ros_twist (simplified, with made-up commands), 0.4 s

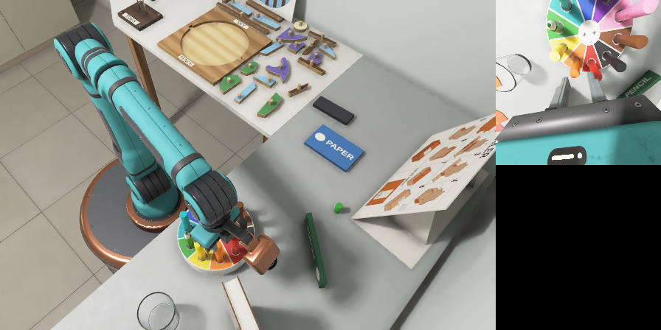R 501 -232 169, 0 0 -100, 27 96 0, 34. Base. Camera 704 -513 1027, -22 50 -84, 92 39 -1

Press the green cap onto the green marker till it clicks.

twist: {linear: {x: 0.134, y: 0.149, z: 0.008}, angular: {x: -0.01, y: 0.00, z: -0.40}}
gripper: {position: 0.034}
cmd_vel: {linear: {x: 0.000, y: 0.000}, angular: {z: 0.000}}
